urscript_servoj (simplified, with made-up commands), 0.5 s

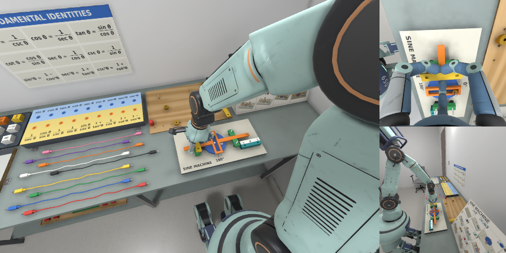R joints -14 6 131 6 29 41, 319 110 70, 3 11 -99, 85 -53 -3, 16, tips 0 -14 130, 7 -1 131, -24 13 132. Torso joints 199. Base. Camera 45 193 635, 53 -13 -84, -24 -97 0
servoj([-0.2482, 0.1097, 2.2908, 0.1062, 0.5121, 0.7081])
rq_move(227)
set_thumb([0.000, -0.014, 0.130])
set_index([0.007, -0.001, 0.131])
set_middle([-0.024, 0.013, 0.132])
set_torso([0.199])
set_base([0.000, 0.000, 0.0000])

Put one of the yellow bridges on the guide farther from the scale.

servoj([-0.3370, 0.1213, 2.2831, -0.1738, 0.5208, 1.0279])
rq_move(254)
set_thumb([0.000, -0.013, 0.131])
set_index([0.001, 0.000, 0.128])
set_middle([-0.016, 0.010, 0.129])
